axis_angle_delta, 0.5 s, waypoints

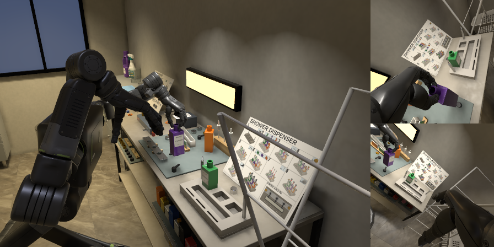R 322 -336 433, 0 -1 -100, 89 45 0, 96, tips 15 -12 123, 21 106 124, 4 106 125, -13 107 122, -28 104 102. L 436 149 257, 0 -2 -100, -96 29 0, 18, tips 15 -31 124, 24 -63 125, 6 -64 125, -10 -43 56, -22 -41 51. Base. Camera 425 -1026 736, 4 93 -37, 100 -5 -2

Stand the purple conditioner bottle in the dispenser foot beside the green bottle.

right position: -0.1 -1.0 -0.2; rotation: 0.98 -0.05 -0.19 0.4; thumb: 0.0 0.0 0.0
left position: 0.0 -0.8 0.2; rotation: 0.99 0.08 0.15 0.4; gripper: 0.3; thumb: 0.1 -1.7 -0.5; index: -0.2 1.0 -0.3; middle: 0.0 0.7 -0.3; ring: 0.0 0.0 0.0; little: 0.1 0.1 0.1
base: -0.1 -11.4 -2.7
